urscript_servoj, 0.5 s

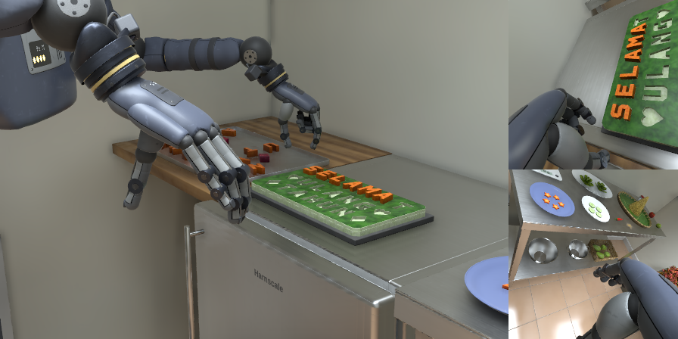R joints -6 104 2 122 75 -49 43, 473 -386 252, 0 0 -100, 100 0 0, 96, tips 15 -12 123, 21 106 124, 4 106 125, -13 107 122, -28 104 102. L joints -14 62 11 105 58 -56 7, 466 474 83, 0 0 -100, -100 4 0, 25, tips 15 -19 125, 15 -75 125, 6 -43 74, -9 -41 66, -21 -39 59. Torso joints 773. Base. Camera 696 -1068 510, -20 93 -30, 98 21 -2
servoj([-0.1028, 1.8125, 0.0337, 2.1228, 1.3121, -0.8612, 0.7477]) # right
rq_move(0) # right
set_thumb([0.015, -0.012, 0.123]) # right
set_index([0.021, 0.106, 0.124]) # right
set_middle([0.004, 0.106, 0.125]) # right
set_ring([-0.013, 0.107, 0.122]) # right
set_little([-0.028, 0.104, 0.102]) # right
servoj([-0.2392, 1.0778, 0.1961, 1.8281, 1.0204, -0.9812, 0.1206]) # left
rq_move(188) # left
set_thumb([0.015, -0.019, 0.125]) # left
set_index([0.015, -0.075, 0.125]) # left
set_middle([0.006, -0.043, 0.074]) # left
set_ring([-0.009, -0.041, 0.066]) # left
set_little([-0.021, -0.039, 0.059]) # left
set_torso([0.773])
set_base([0.000, 0.000, 0.0000])

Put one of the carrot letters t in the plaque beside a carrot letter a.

servoj([-0.1051, 1.8158, 0.0375, 2.1216, 1.3150, -0.8615, 0.7474]) # right
servoj([-0.5446, 1.0371, 0.5963, 1.6051, 1.5608, -1.0852, -0.7903]) # left
rq_move(187) # left
set_thumb([0.015, -0.018, 0.125]) # left
set_index([0.015, -0.074, 0.125]) # left
set_ring([-0.009, -0.041, 0.065]) # left
set_torso([0.772])
set_base([0.000, 0.000, -0.0001])
